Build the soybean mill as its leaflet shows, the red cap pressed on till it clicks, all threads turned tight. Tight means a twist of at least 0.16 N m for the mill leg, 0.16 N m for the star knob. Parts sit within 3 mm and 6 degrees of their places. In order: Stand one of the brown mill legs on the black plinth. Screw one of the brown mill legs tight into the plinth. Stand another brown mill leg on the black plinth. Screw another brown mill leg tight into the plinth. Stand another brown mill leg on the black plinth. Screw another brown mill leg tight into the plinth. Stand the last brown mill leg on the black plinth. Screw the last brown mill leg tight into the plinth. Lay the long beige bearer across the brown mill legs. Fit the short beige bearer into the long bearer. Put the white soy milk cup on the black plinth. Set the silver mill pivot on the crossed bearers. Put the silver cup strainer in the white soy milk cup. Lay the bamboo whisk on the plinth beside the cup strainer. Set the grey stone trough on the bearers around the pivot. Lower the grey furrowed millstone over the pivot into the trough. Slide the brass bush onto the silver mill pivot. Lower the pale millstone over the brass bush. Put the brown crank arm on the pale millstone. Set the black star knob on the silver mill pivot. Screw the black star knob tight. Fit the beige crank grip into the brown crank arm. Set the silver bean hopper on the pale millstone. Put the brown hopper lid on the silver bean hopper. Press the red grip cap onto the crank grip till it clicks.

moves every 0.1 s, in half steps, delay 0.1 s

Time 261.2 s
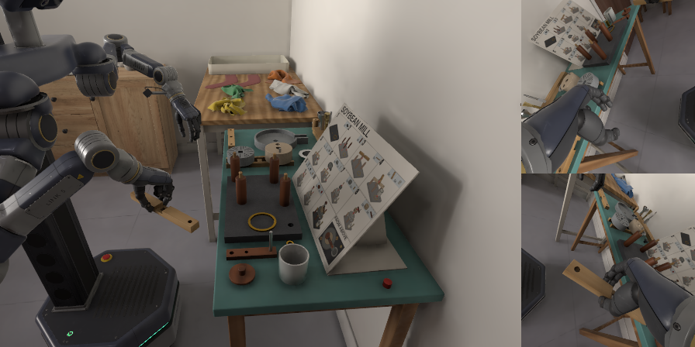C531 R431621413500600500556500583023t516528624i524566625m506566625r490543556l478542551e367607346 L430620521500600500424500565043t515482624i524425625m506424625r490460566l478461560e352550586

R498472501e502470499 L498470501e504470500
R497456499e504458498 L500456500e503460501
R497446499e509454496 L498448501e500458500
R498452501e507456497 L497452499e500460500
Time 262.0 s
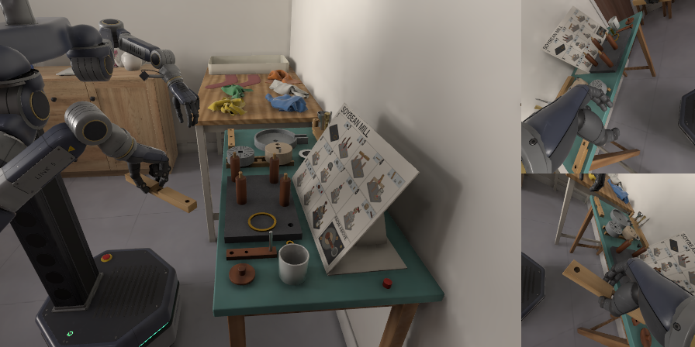C531 R431606413500600500556500583023t516528624i524566625m506566625r490543556l478542551e369592345 L430605521500600500424500565043t515482624i524425625m506424625r490460566l478461560e352536586

R498464501e500462500 L497464499e503464501
R498468501e497466503 L497468499e505464502
R497480499e493476505 L497482499e507474501
hold
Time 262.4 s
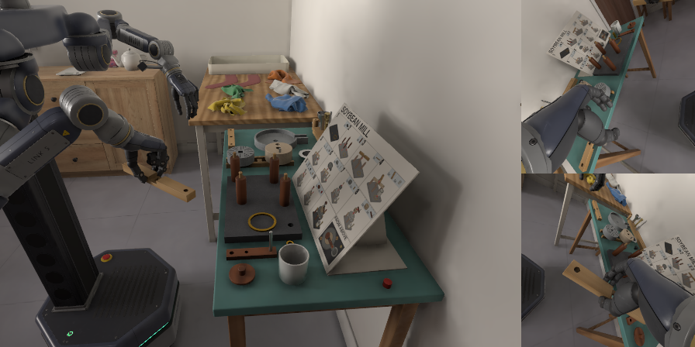C531 R431598413500600500556500583023t516528624i524566625m506566625r490543556l478542551e368584346 L430597521500600500424500565043t515482624i524425625m506424625r490460566l478461560e352528586

hold
hold
hold
R501498502 L500494500500502500500
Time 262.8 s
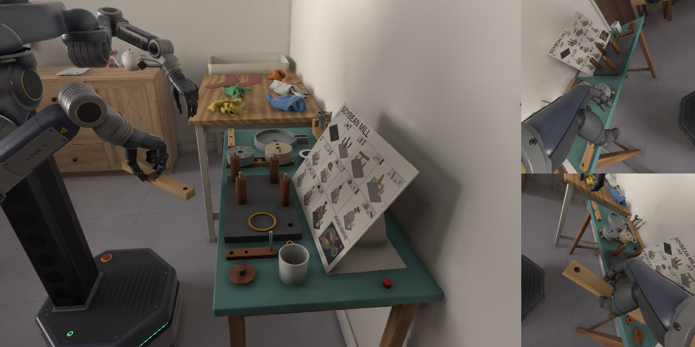C531 R431597413500600500556500583023t516528624i524566625m506566625r490543556l478542551e367583346 L430596521500600500424500565043t515482624i524425625m506424625r490460566l478461560e353527586

R513498510 L506480499500504500500
R530496519500502500500 L514462498500506500500
R550496530499504498500 L525442498500512500500
R566494541499504498500 L534426498500516500500e532488499
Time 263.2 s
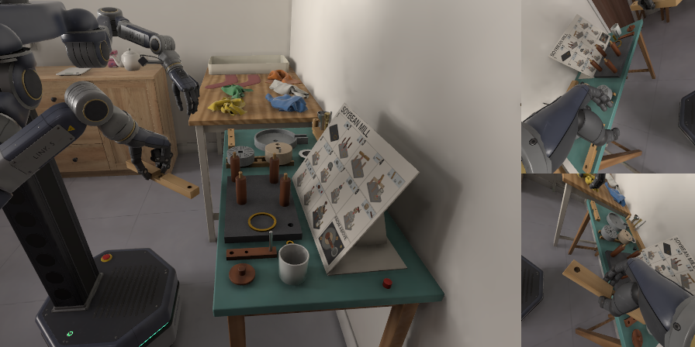C531 R434597416500600500557500583023t516528624i524566625m506566625r490543556l478542551e373582346 L432592521500600500426500567043t515482624i524425625m506424625r490460566l478461560e354526587

R576492550499504498500 L538412497500518500500e546496500
R583492555499506498500 L541402495500520500500e557506501
R586494556499506498500 L544398496500520500500e570512500
R588494555500506496500 L541400495500520500500e576510495
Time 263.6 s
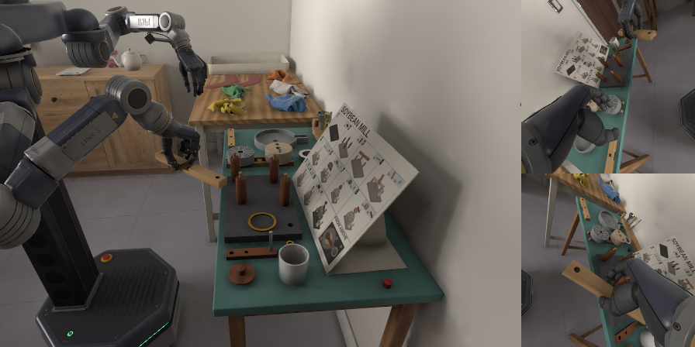C531 R451596426500600499559501580023t516528624i524566625m506566625r490543556l478542551e395578348 L441573520500600500436500577043t515482624i524425625m506424625r490460566l478461560e363526587

R587492554500506496500 L533416496500516500500e573514492
R587492554 L527434497500512500500e566520491
R588496555498504496500 L518454496500508500500e551516491
R585500554498506496500 L510472498500506500500e534508492
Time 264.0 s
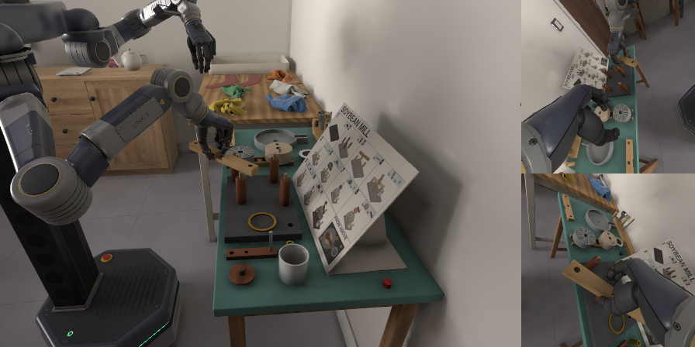C531 R468595437501600499562500578023t516528624i524566625m506566625r490543556l478542551e415572358 L448556520500600500445500584043t515482624i524425625m506424625r490460566l478461560e378529586

R576502548500506496500 Le514500496
R565506539 L497496499
R549514527501504497500
R532520519
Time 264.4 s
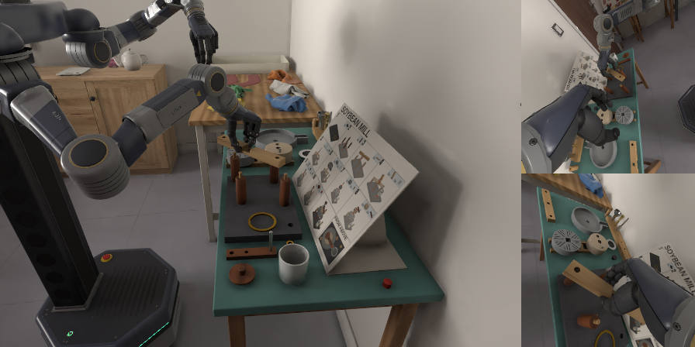C531 R487596448502600498565500576023t516528624i524566625m506566625r490543556l478542551e427568370 L451551519500600500449500586043t515482624i524425625m506424625r490460566l478461560e382530585

R517520508
R505516502
R499510498
R497506499
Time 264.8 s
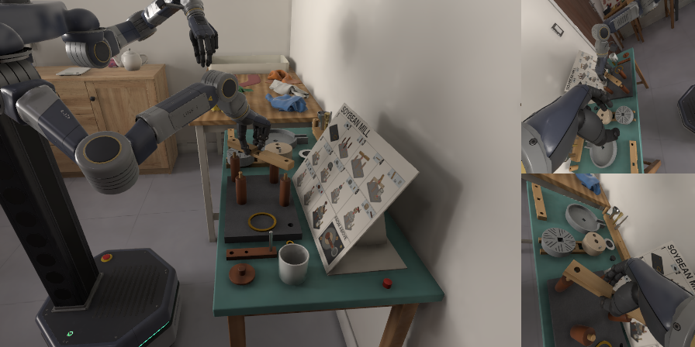C531 R493601452503600498566500575023t516528624i524566625m506566625r490543556l478542551e429569373 L451551520500600500448500586043t515482624i524425625m506424625r490460566l478461560e382530585

hold
hold
hold
R498504496
